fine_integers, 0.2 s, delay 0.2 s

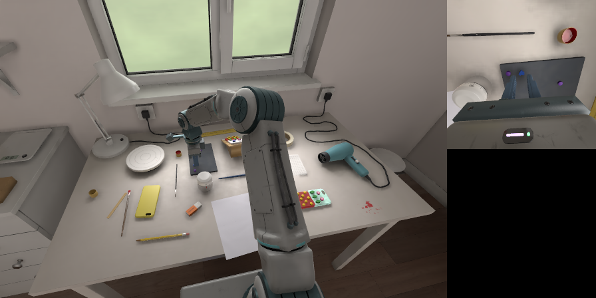R 631 133 788, 0 -1 -100, 100 0 0, 22. Base. Head -11 42. Camera 5 134 1420, 72 -14 -67, -20 -98 0
63054,13350,78836,22155,22228,-66,2248,0,0,0,-1967,7396

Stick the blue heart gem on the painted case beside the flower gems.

63108,13804,77167,22244,22136,-71,2247,5,-4,4,-1972,7398
